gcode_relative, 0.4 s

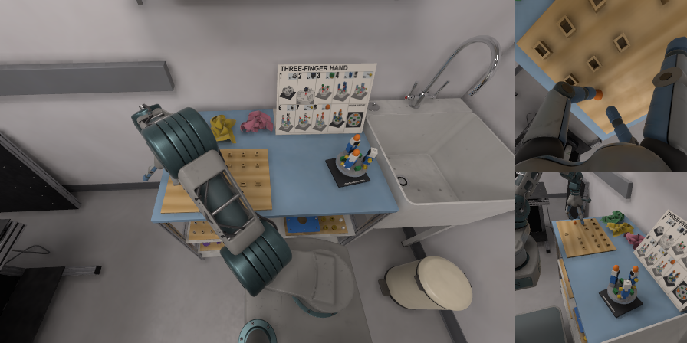R 442 443 67, -1 0 -100, -99 -16 1, 32, tips 0 -26 158, 124 0 138, 0 26 157, -124 0 138. Base. Head -2 57. Camera 10 161 732, 55 -2 -83, -3 -100 0

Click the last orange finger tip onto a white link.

G91 G1 X-2.4 Y8.5 Z-12.5 A0.0 B-0.1 C0.2 S32.1
